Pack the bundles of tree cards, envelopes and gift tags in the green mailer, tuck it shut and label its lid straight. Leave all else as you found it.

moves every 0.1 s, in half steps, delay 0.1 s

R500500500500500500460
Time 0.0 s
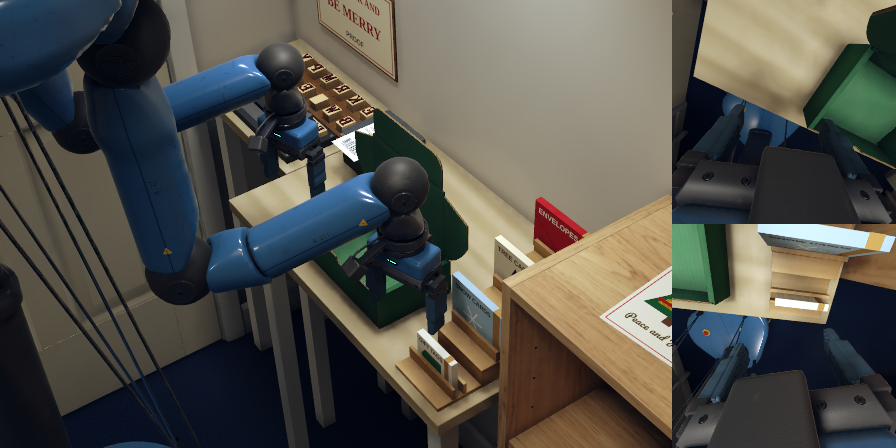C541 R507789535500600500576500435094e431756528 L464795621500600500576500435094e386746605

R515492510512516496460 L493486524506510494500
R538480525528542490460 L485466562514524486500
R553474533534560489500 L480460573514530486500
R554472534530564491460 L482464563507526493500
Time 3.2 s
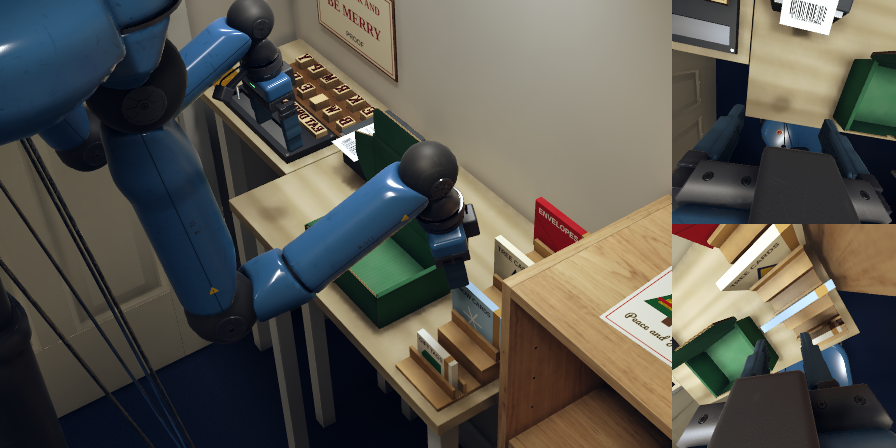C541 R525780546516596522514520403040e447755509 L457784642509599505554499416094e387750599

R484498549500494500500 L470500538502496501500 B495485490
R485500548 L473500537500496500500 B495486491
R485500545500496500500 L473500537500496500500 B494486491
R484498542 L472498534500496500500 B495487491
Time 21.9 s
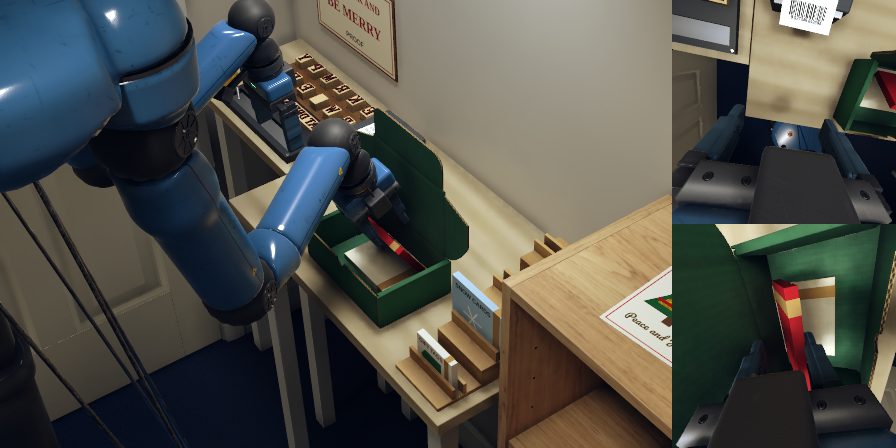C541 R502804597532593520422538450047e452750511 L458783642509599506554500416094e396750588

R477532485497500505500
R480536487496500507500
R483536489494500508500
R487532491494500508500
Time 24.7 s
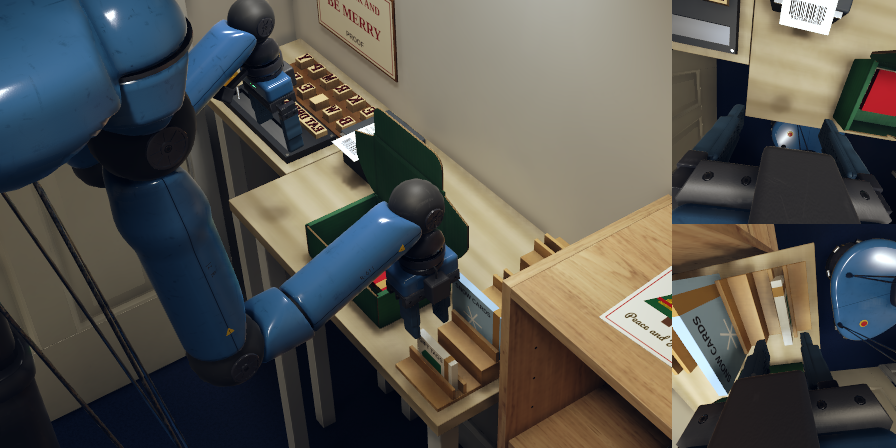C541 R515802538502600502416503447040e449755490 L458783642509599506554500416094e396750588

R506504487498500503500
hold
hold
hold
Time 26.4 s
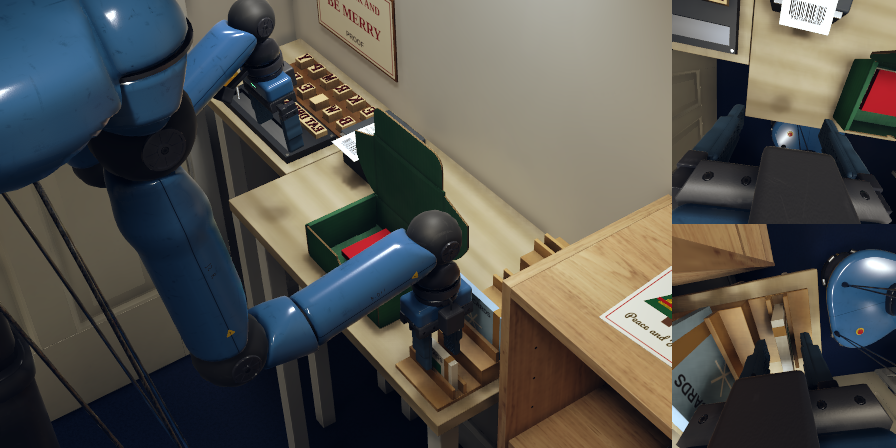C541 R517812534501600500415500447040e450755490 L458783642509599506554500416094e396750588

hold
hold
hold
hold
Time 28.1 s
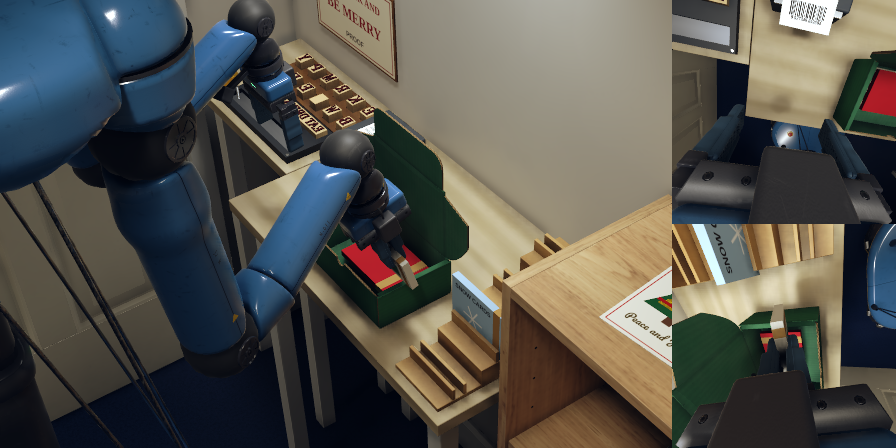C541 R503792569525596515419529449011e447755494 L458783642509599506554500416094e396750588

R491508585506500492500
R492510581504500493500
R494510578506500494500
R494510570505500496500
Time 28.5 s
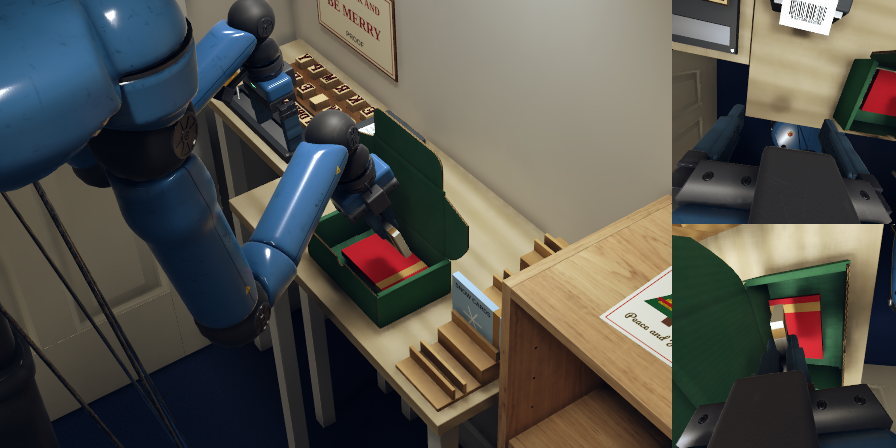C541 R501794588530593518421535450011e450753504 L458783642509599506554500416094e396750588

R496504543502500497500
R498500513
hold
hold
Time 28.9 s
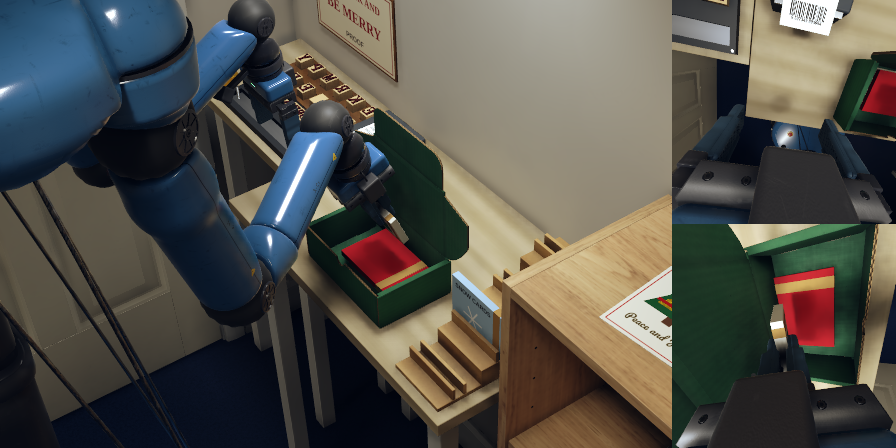C541 R500795596532593520422538450011e452751511 L458784642509599506554500416094e396750588

hold
hold
R504532505
R509562508
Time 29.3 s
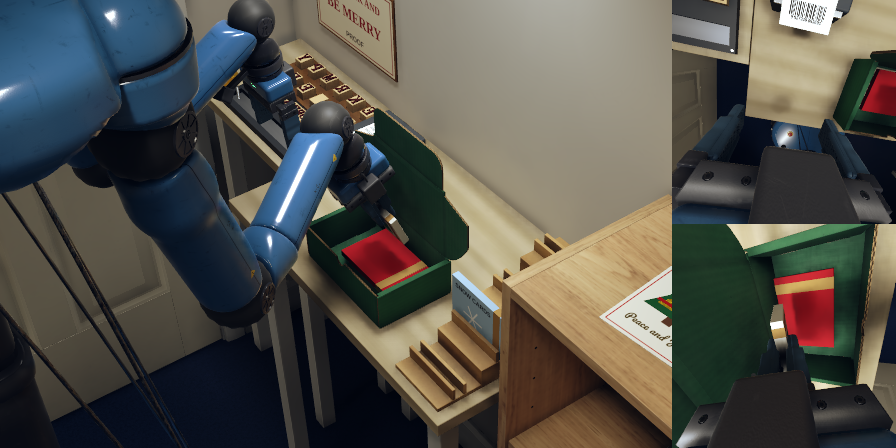C541 R501796596532593520422538450011e452751511 L458783642509599506554500416094e396750588

R510560507
R508542506502500501536
R503520502
hold
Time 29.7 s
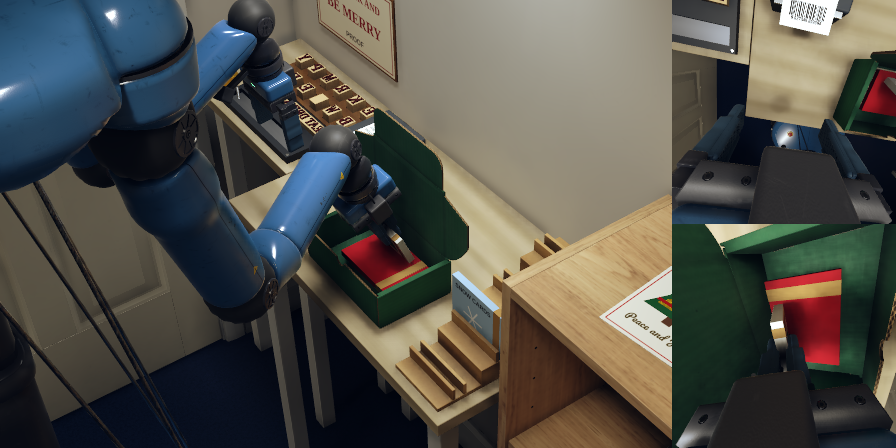C541 R503807598532593520422537450011e453750512 L458783642509599506554500416094e396750588

R498500499
hold
hold
R498502499
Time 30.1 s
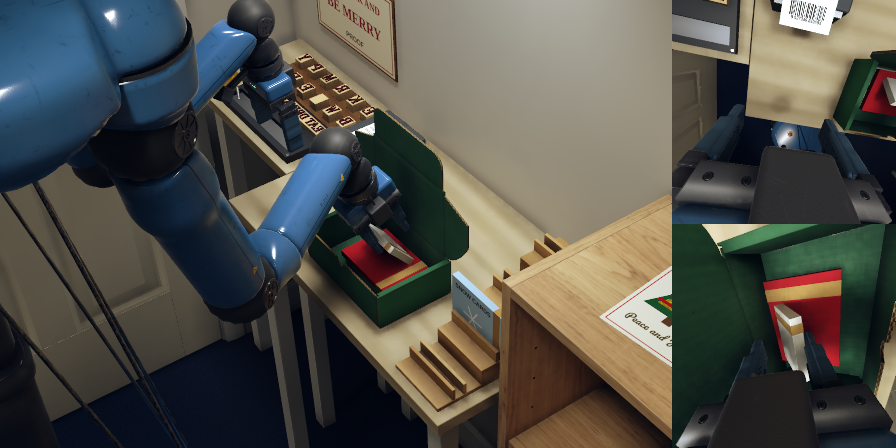C541 R502808598532593520422538451047e453750512 L458783642509599506554500416094e396750588

R488514492498500503500
R480528487494500508500
R477528485491500513500
R480520487490500515500
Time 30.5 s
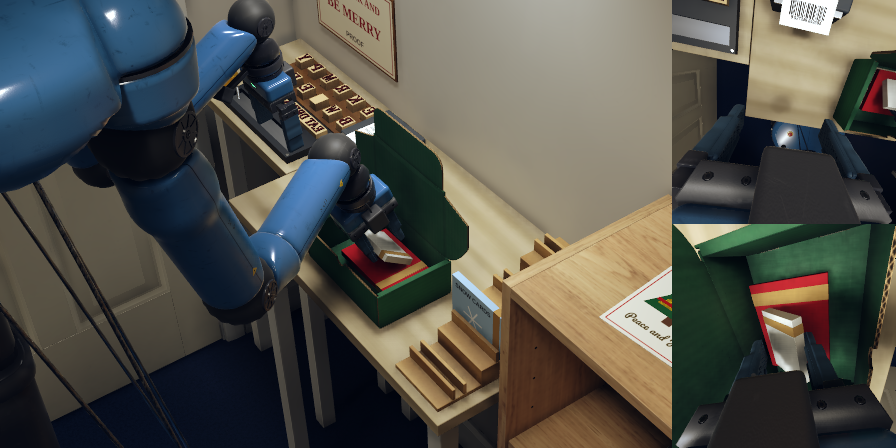C541 R499812596528595517420533450047e452750512 L458783642509599506554500416094e396750588

R488510492
hold
hold
hold
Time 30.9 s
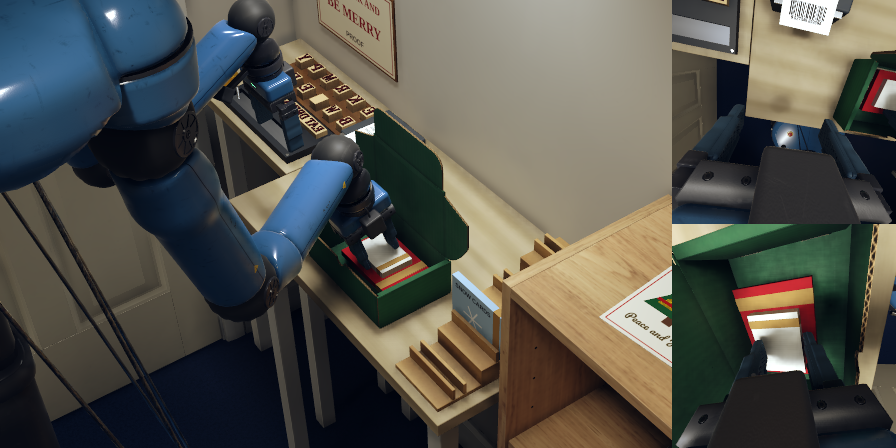C541 R497814594522596514419527448047e453750513 L458783642509599506554500416094e396750588

R497484498
R492464494
R486438488497494501500
R484422480496486499483
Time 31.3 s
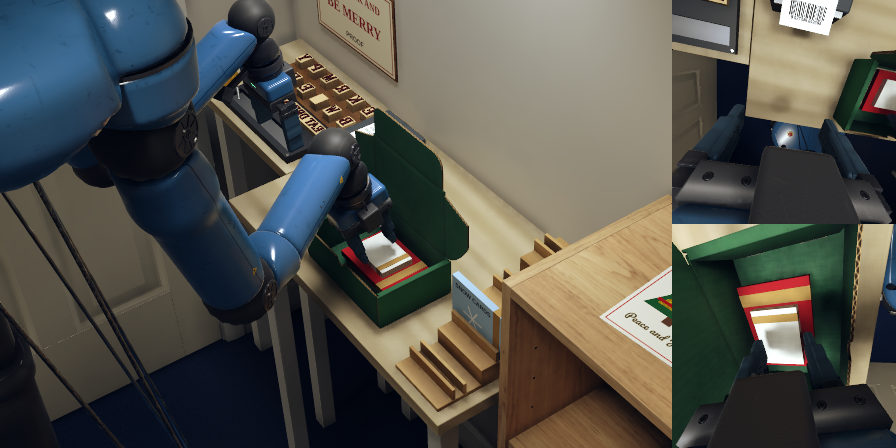C541 R496808593522596514419526448047e452750512 L458783642509599506554500416094e396750588

R493426467492460494500
R504442455485434490500 L500498500500500500460
R511454447479416488500 L501498498500502500460
R515460445479408488500 L506496499499506497460
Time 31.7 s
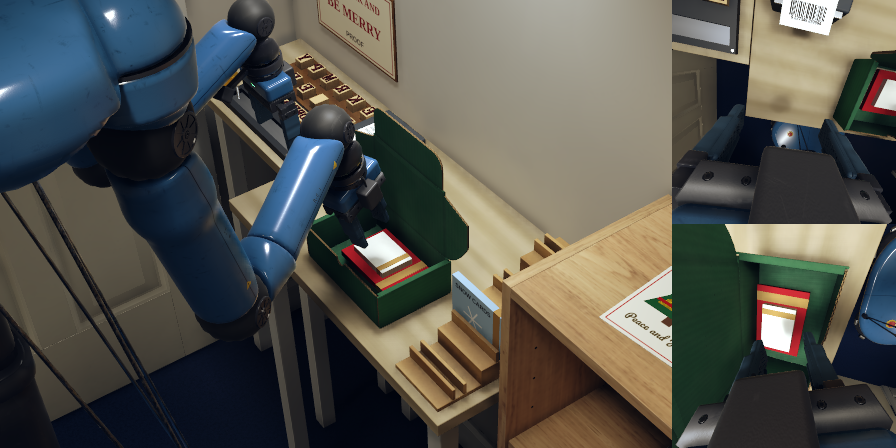C541 R495793585522597514445524420044e451752506 L458783642509599506554500416094e396750588

R522464449482404488500 L521488497498528492500
R524466456483404486500 L538478494496552485460
R530466465486404486500 L544472491495562482460
R535466476492402487500 L544472491496562481469
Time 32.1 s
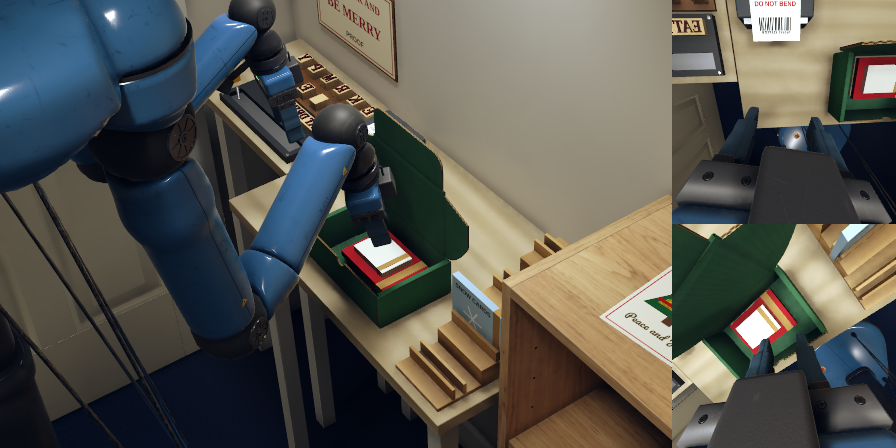C541 R500785575520596517515514402030e450754500 L464780641518598500529495404055e397749589

R540470483496402488500 L544474491496562481500
R544472488499402487500 L545476489495562482500
R544470491501402488500 L547478488497558483500
R546470492501402488500 L546482485497556483500
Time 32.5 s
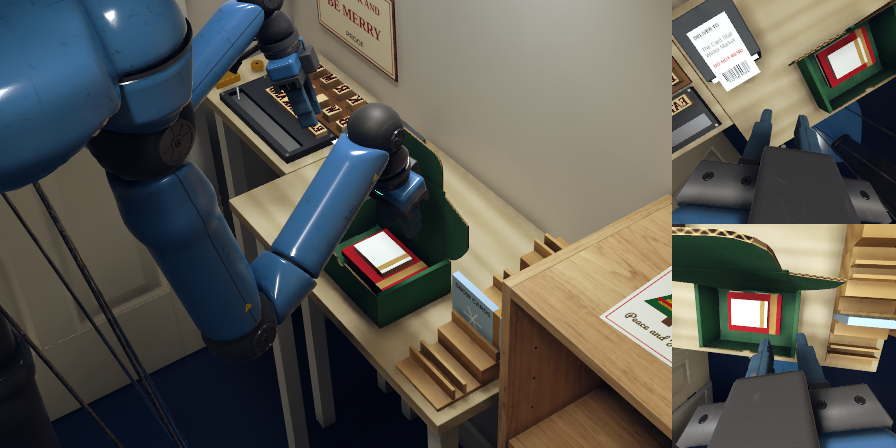C541 R509778571512595528579507439030e453754499 L474774638528595485481491402030e402746594

R547474495502404489500 L544488484497556483500
R544476498506408492500 L545492482496554485500
R543482507512416496500 L547494480496550485500
R545488515516424501500 L547496480497550483500
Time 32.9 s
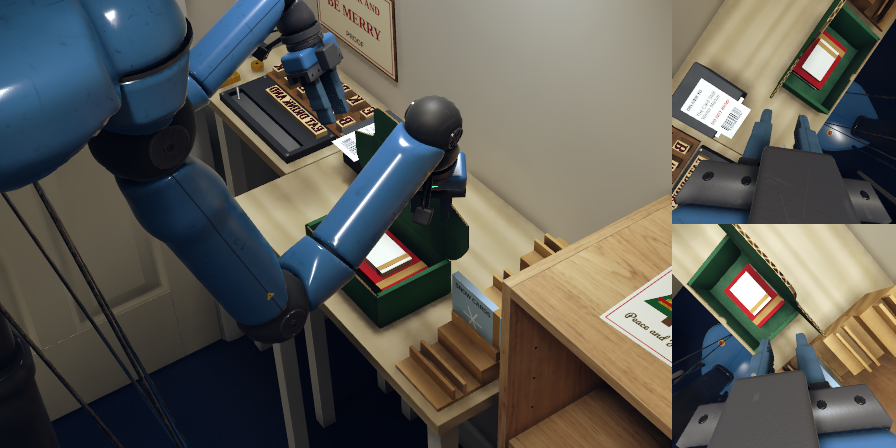C541 R519773571496594535600502506030e463751503 L484772635530591470441493419030e408741600

R545492523521432504500 L544496481497550483500
R541496525523440508500 L541496482497546486500
R526498515516464506500 L524496489498528492500
L508498496499510497500
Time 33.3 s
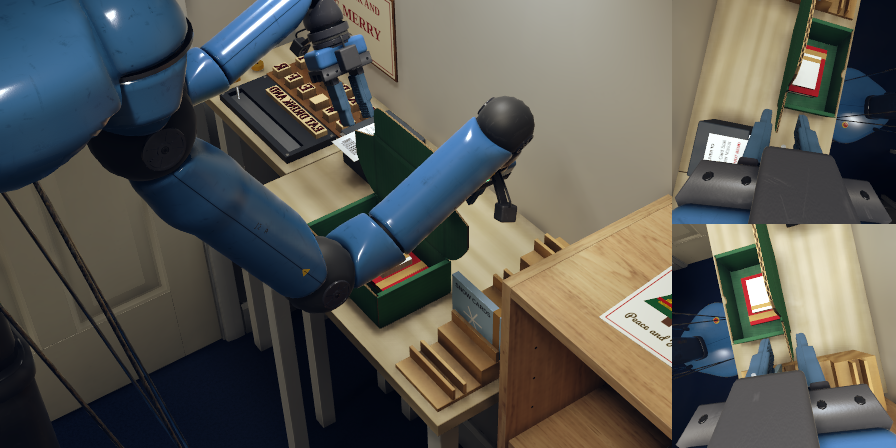C541 R528772575473587541585502552030e479743508 L493771630526587458416499445030e416734604

L498498499
hold
hold
hold
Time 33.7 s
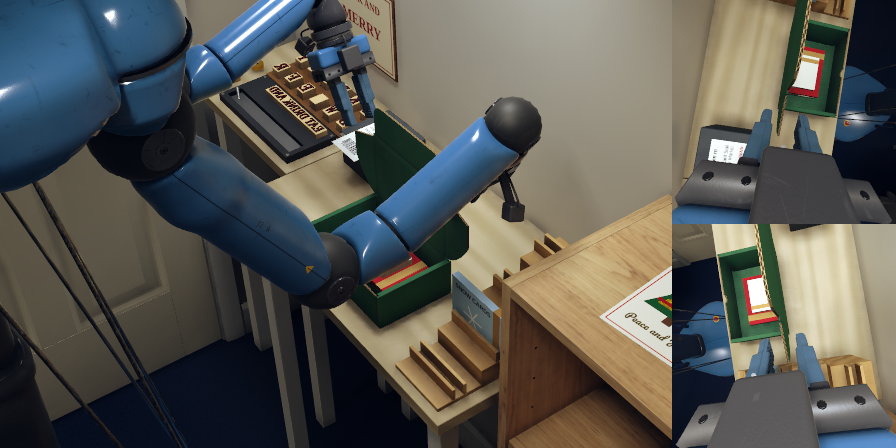C541 R528771575473587542584501554030e480742509 L493771630526587457415499447030e418733605

R501528496 L504528498
R500554493501502498500 L503554495501500498500
R500560493 L501562496
R499554497499500497477 L498554499501500498477
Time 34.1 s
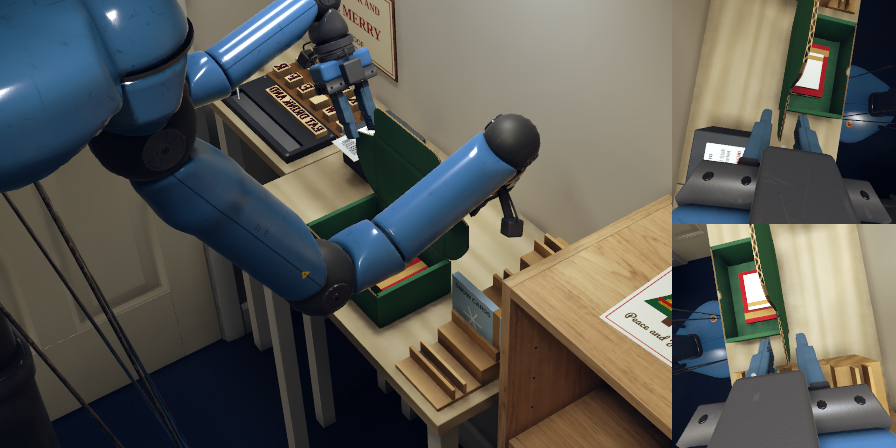C541 R529779574473586542585500553030e478744508 L494779630526587457415500447030e417734604

R498540499 L498538499
R500522500500500500500 L500522500500500500500
R500508500 L500510500
hold
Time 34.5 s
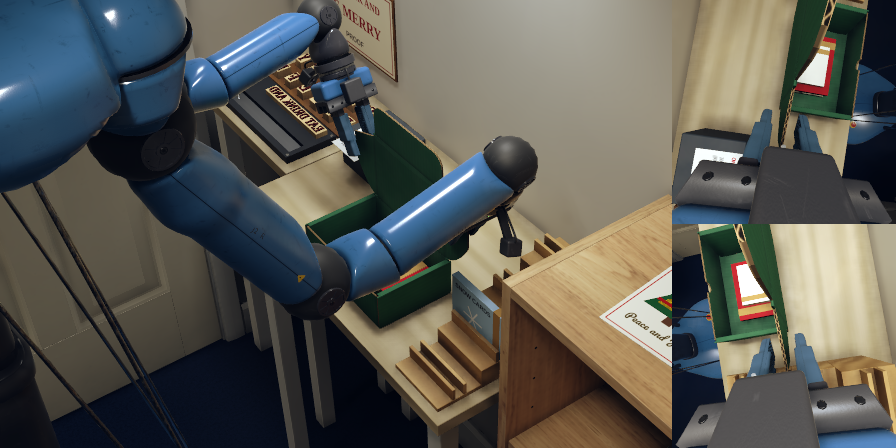C541 R528787574474587542585500553020e477745507 L494787630527586457415500447023e417734603

hold
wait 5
R498498499 L500496500
hold
hold
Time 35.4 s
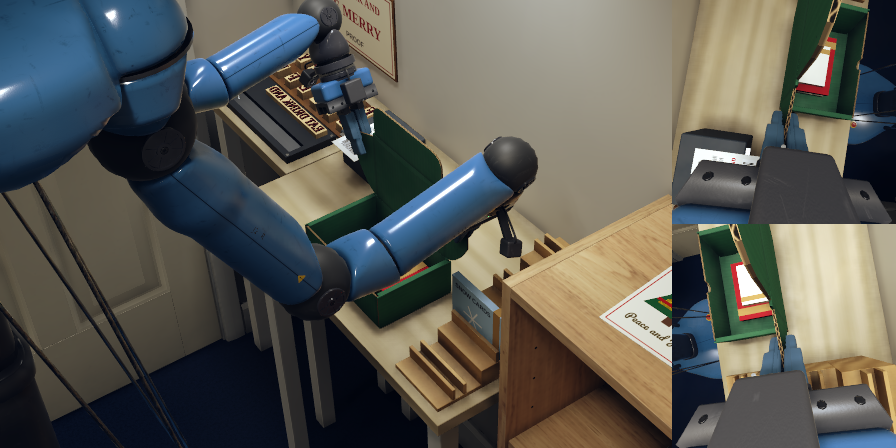C541 R528787574474587542585500553007e477745507 L494787630527586457415500447007e417735603

hold
R493498496500524500500 L493498496500476500500
R487498494500548500500 L488498489500452500500
R481498492500558500500 L484500485500442500500
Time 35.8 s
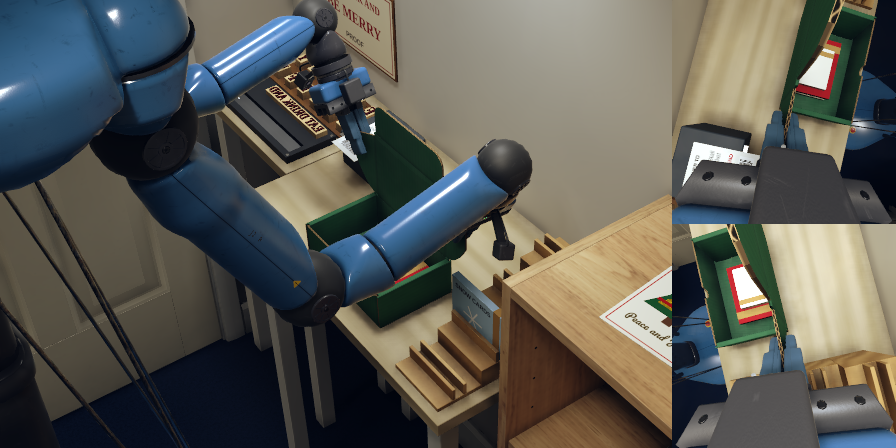C541 R528787574479587545591500542007e475746505 L493787629532587461423500437007e415737602

R480498494500558500500 L487498484500442500500
R481500497500556500500 L489498483500444500500
R483500501500556500500 L494500484500444500500
R485502504500558500500 L498502484500442500500
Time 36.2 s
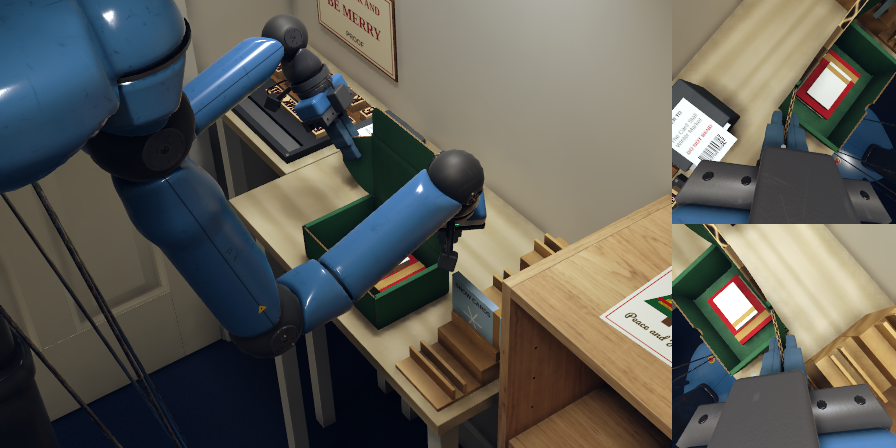C541 R524786572501587550600500499007e462752498 L490786626545587479457500410007e403746591

R484500506500558500500 L499502483500442500500
R481500507500556500500 L498500482500444500500
R483500508501556498500 L499500480500444500500
R484500509501556498500 L503500481500444500500
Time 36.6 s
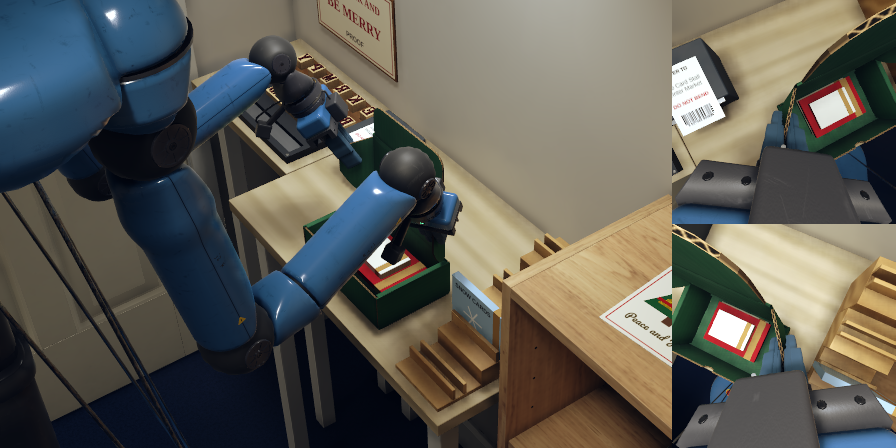C541 R520787574522587544590499456007e452754494 L490786623550587500500500400007e395751581

R485500512502556501500 L505500482500444500500
R487500513503556499500 L505502482501444498500
R486502510504552493500 L502504482502448494500
R481508504513542484500 L496508481507458483500
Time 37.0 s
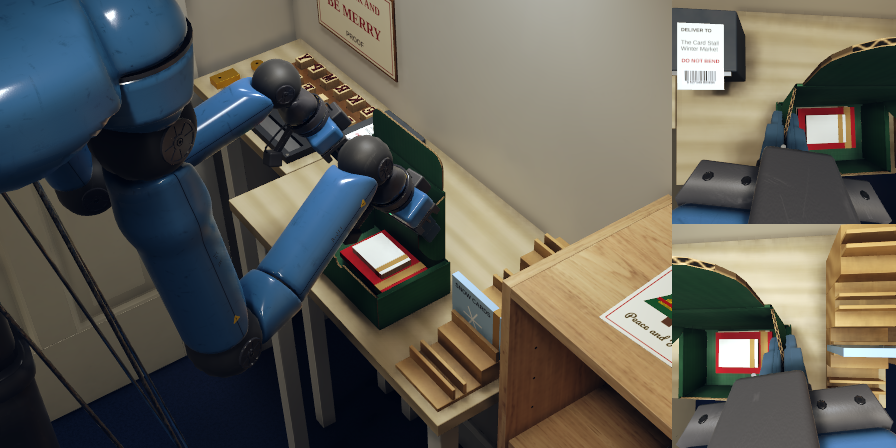C541 R517787576540586532563499422007e448755494 L490787619546586522542500409007e392753575

R476514496519530474500 L487512480514470471500
R472520488525516466500 L477518480522484464500
R472524484527506460500 L474524481525494459500
R475526483528500458500 L475526483527500456500
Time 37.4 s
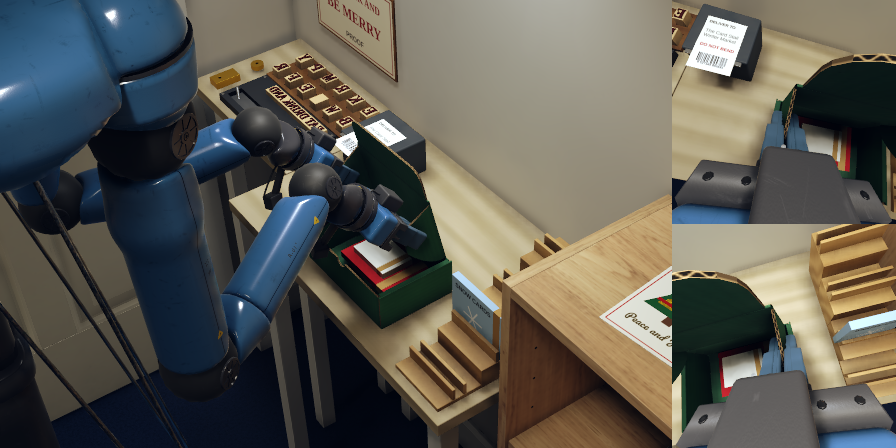C541 R512790574564569534546501411007e441756485 L487789615559569542559498419007e379755568

R480528487527498460500 L477528487528500458500
R484524492521498468500 L485526490521502468500
R489518495514500478518 L491520492512502479500
R494510498507500490500 L496512495505500489500
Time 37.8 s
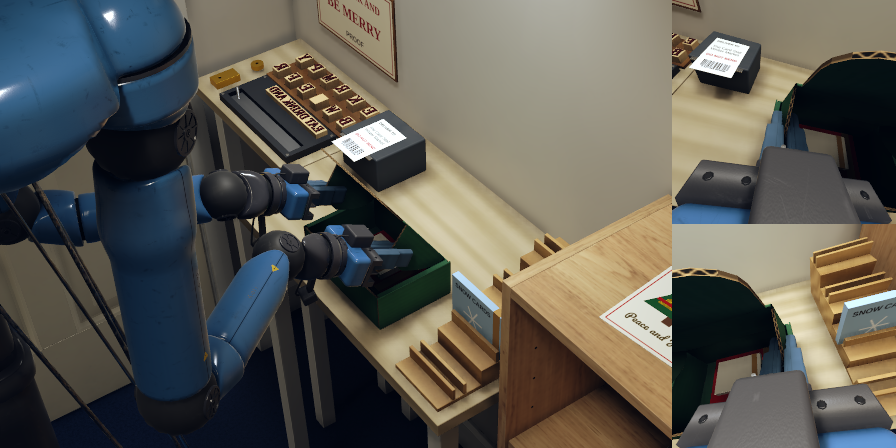C541 R508795572579542545548503412007e436755472 L483794612575542551558496419007e363755564

hold
hold
hold
hold
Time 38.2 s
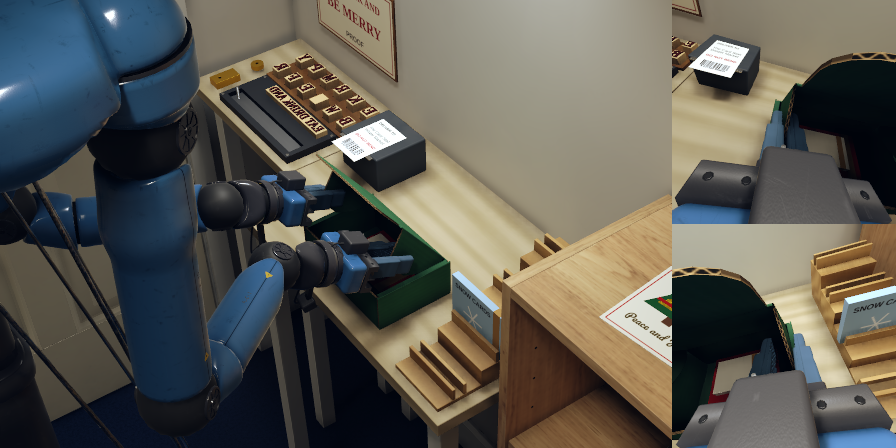C541 R507796572580539546548504412025e436755471 L482795612576539552558495419007e362755564

R497498498
R475486483
R451474470497496498509
R443468470486482493500
R449468476472468488500
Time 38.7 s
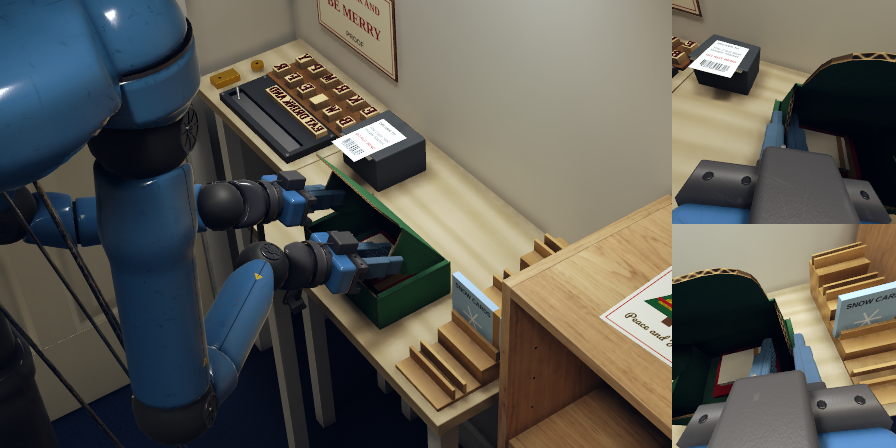C541 R502793568580539546549502413025e436754465 L482795612576539552558495419007e361755564

R456470480461458483500
R461470486454452482500
R466468497453450481500
R471466505453450481500
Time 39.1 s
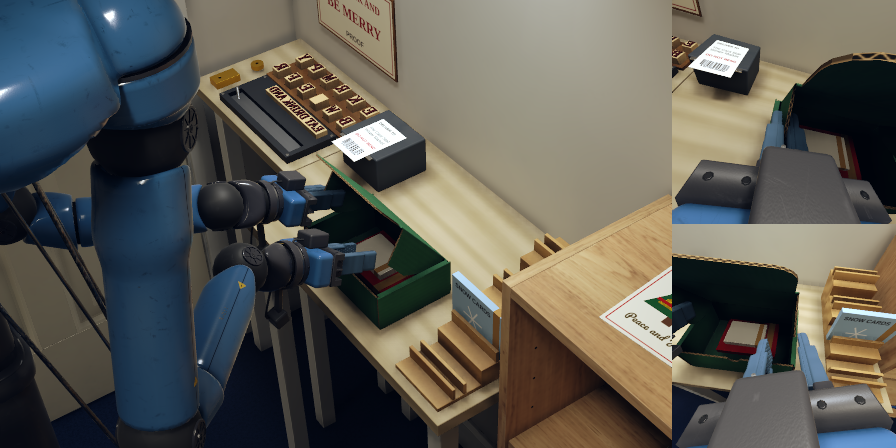C541 R491786564569546557571474435034e434750453 L482795612576539552558495419007e362755564

R475464517454450482500
R478460529454450482500
R484456542456450480500
R488450557454450479500
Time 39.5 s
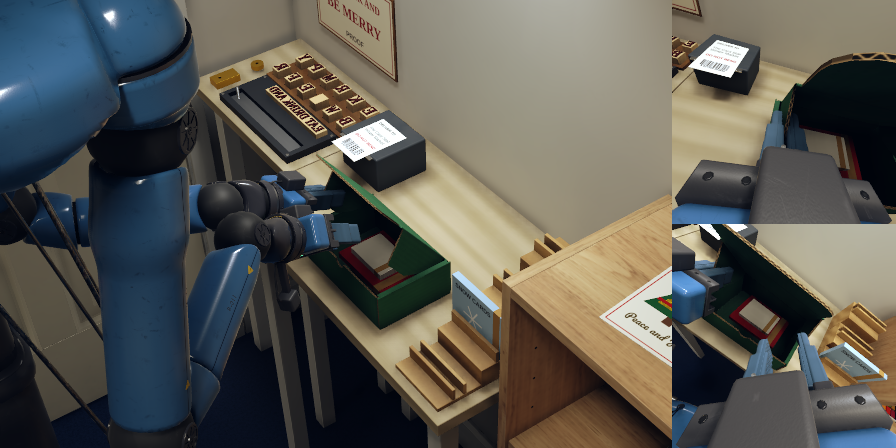C541 R485777567553558562583448479034e432751454 L482795612576539552558495419007e362755564

R490446565451448480500
R492444567450448481500
R495456552462460485500
R497480522483480493500
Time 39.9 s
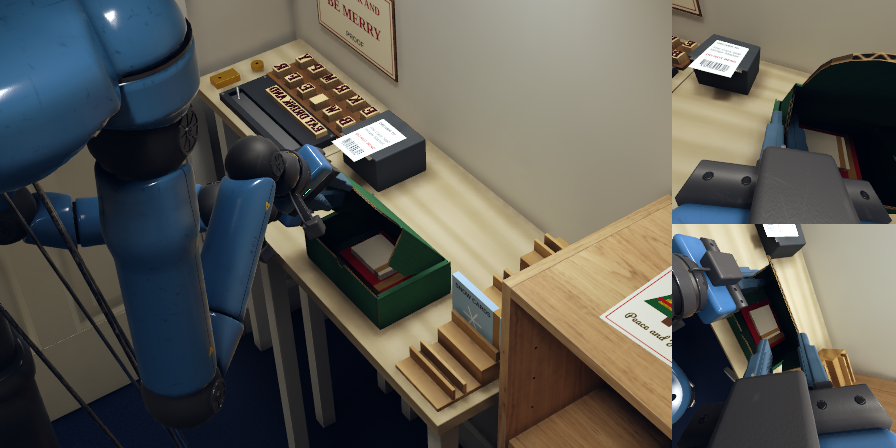C541 R483766580539573556572438531034e439756478 L482795612576539552558496419007e362755564

R501496503
R502500497500500500500
hold
R500510514
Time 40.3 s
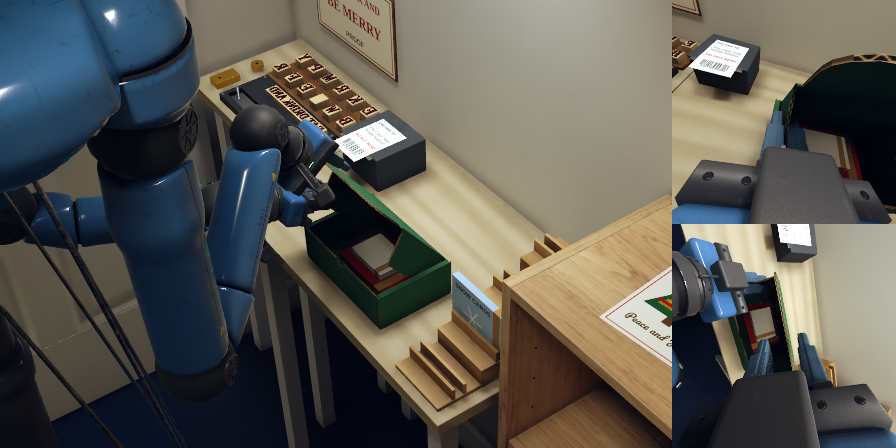C541 R482763583537576554567438542034e441756484 L482795612576539552558496419007e362755564

R500526543
R509536552
R519542537
R521536519500500500473
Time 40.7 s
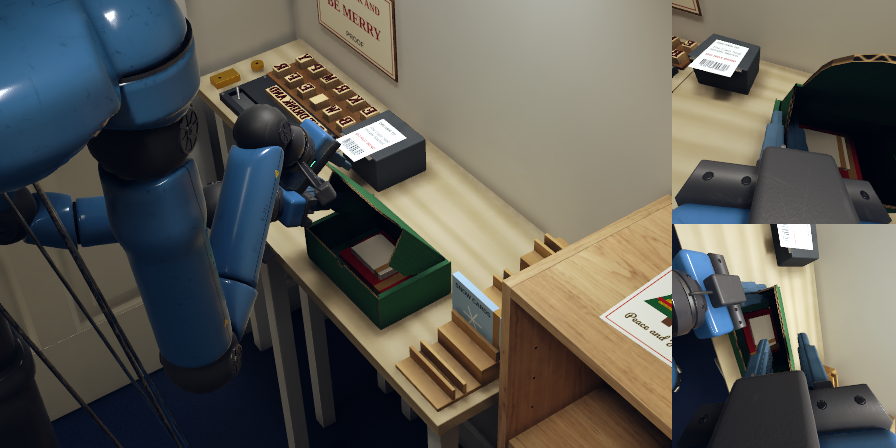C541 R483768590537576553567438542034e442756489 L482795612576539552558496419007e362755564

R514522507
R508508503 L500502500500500500518
R504502501
hold
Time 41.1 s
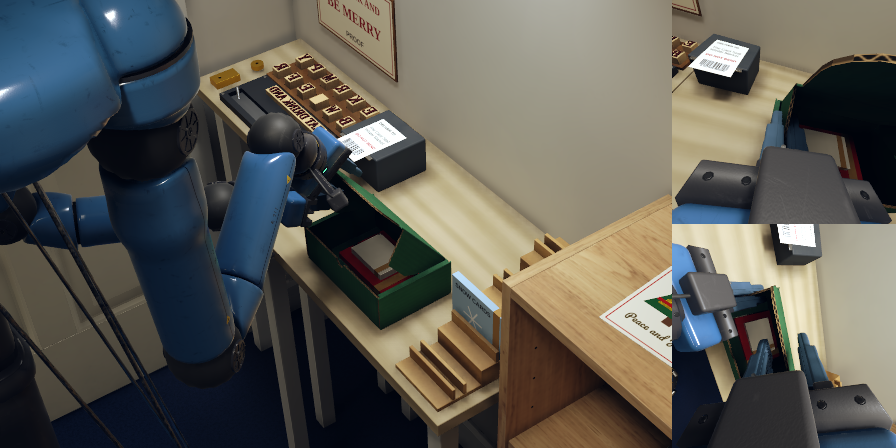C541 R487774593537576553567438542030e443755490 L482795612576539552558496418007e362755564

R500500500
hold
hold
hold
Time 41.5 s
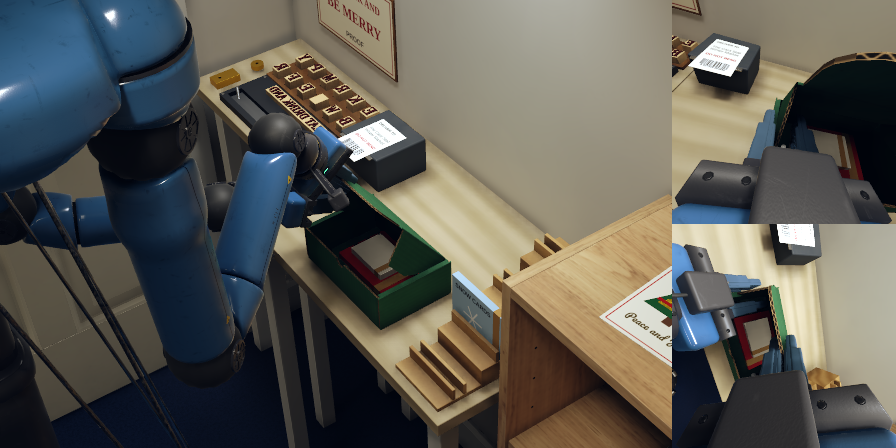C541 R487774593537576553567438542007e443755490 L482796612576539552558496418025e362755564

hold
L484490492499500502500
L453476473496500502500
L441474480488498507500
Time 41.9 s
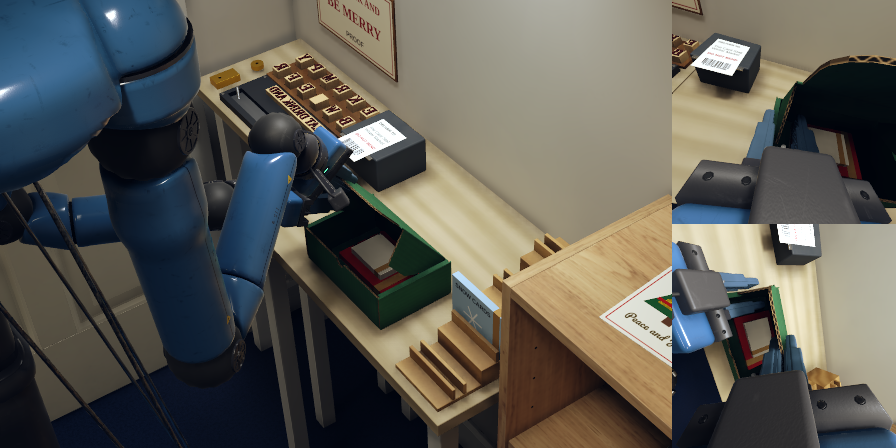C541 R487774593537576553567438542007e443755490 L480794610576540552558496419025e360755564

L456486509478496512500
L471496529470496516500
L477502535466496518475
L488504547453494527500
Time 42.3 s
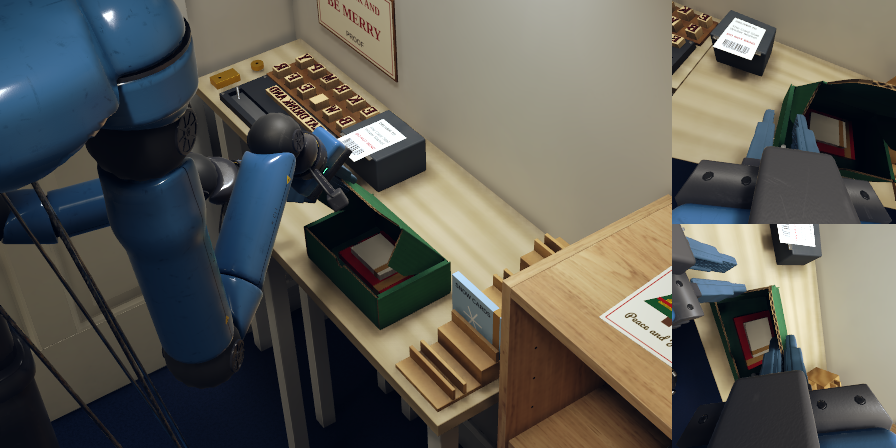C541 R487774593537576553566438542007e443755490 L470791612570556545561487422025e353754560

L501504560439494534500
L532498560435494533500
L562494551437492533500
L581492534444482530500
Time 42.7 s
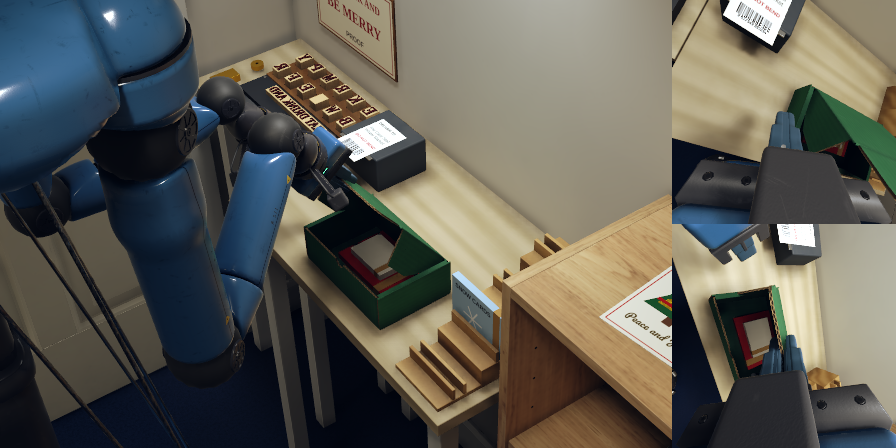C541 R487774593537576553566438542007e443755490 L474792624552584516569470435000e374756568

L585494513450468529500
L582496485457448529500
L579496464462434528500
L572502449468428527500
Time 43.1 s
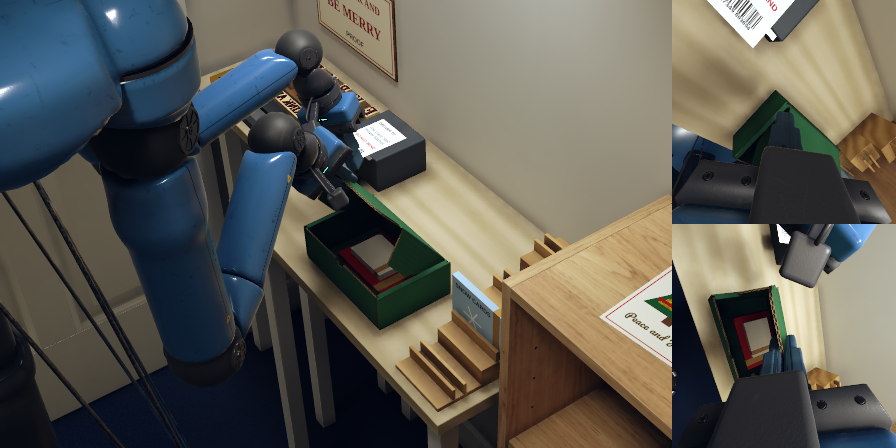C541 R487773593537576553567438542007e443755490 L492791625531595494591469472000e404747587

L564508439471426526500
L555516428472426524500
L546524423473430523500
L531524432478444519500
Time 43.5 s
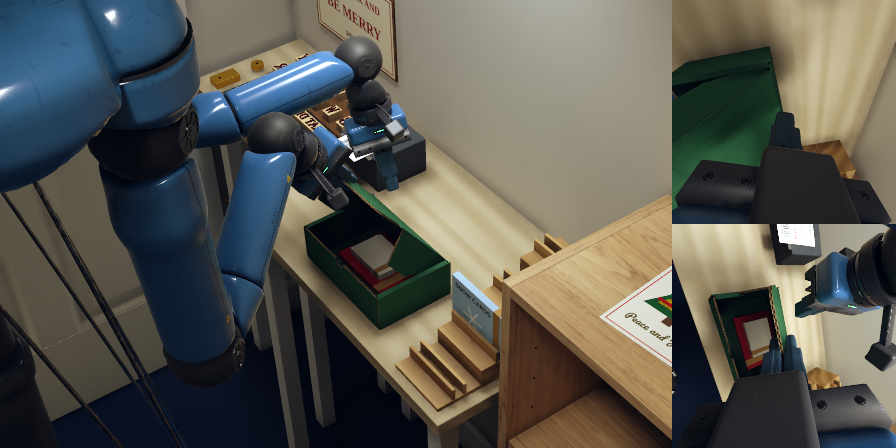C541 R487773593537576553566438542007e443755490 L506794611517597485595488530000e421738588

L517520449484462513500
R498504499507500490500 L506514466491480506500
R497506498514500478500 L499510480
R494512494524502463500 L494506491
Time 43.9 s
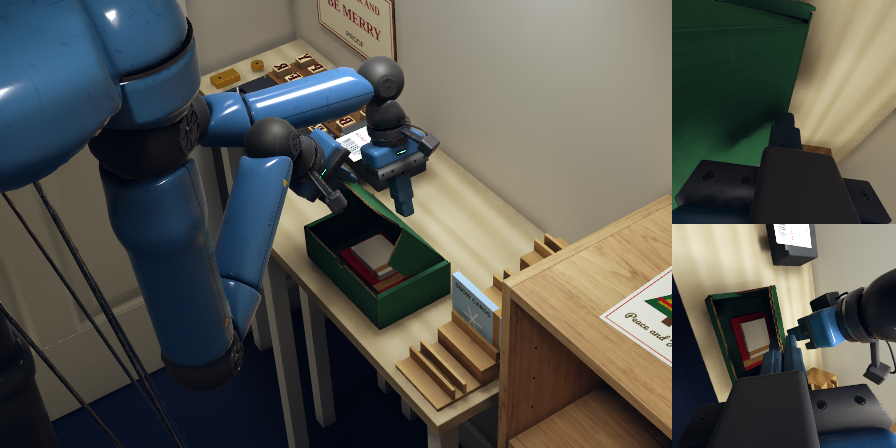C541 R487774593541572556563433540007e442756489 L509798600512597479585501553000e427734586

R494516494532502452500 L497502498
R494518494530500451500
R498516496527498456500
R500516500525498459500
